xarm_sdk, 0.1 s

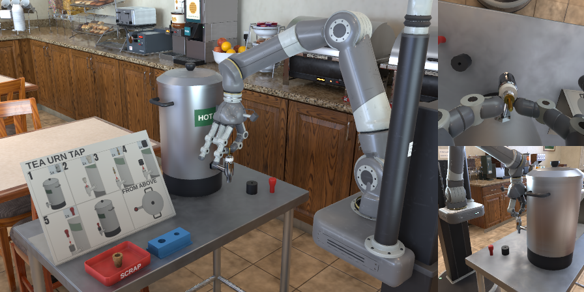R 571 110 191, -2 9 -100, -18 98 9, 12, tips 0 -21 158, 30 98 175, 0 15 160, -30 103 173. Camera -553 1044 759, 73 -58 -35, -62 -78 0
arm.set_servo_cartesian([571.1, 109.6, 191.0, 175.0, -0.4, -169.6])
arm.set_gripper_position(68)
arm.move_thumb(0.0, -20.7, 157.7)
arm.move_index(30.3, 97.9, 174.6)
arm.move_middle(0.0, 14.8, 160.0)
arm.move_ring(-30.3, 103.1, 173.4)

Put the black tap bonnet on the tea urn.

arm.set_servo_cartesian([571.1, 109.6, 191.1, 175.0, -0.4, -169.6])
arm.set_gripper_position(112)
arm.move_thumb(0.0, -22.9, 157.7)
arm.move_index(30.3, 114.9, 164.6)
arm.move_middle(0.0, 21.3, 159.9)
arm.move_ring(-30.3, 115.1, 165.4)
